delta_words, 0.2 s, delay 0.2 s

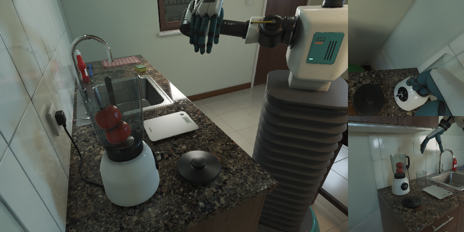R 106 135 623, 0 100 0, -39 0 -92, 96, tips 15 -12 123, 21 106 124, 4 106 125, -13 107 122, -28 104 102. Camera 518, -3 52 85, 100 5 0

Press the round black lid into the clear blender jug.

R right 0 close 10i496500500m500456485r500458494l502476507
